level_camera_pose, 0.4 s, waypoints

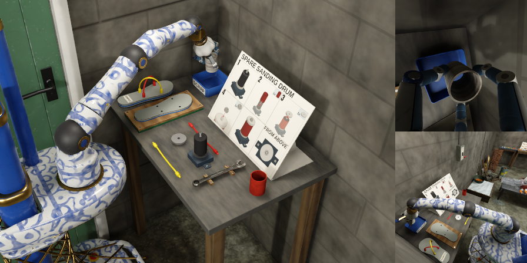R 57 1124 1820, 31 87 39, 95 -26 -19, 51, tips 0 -34 146, 28 16 146, -31 17 147. Base. Camera 1248, 0 64 77, 100 0 0
R514781705531587539595474481051t500500500i500500500m500500500 B500500500

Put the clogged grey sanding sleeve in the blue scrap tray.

R515783705531586540595474482036t500509498i495496499m511491497
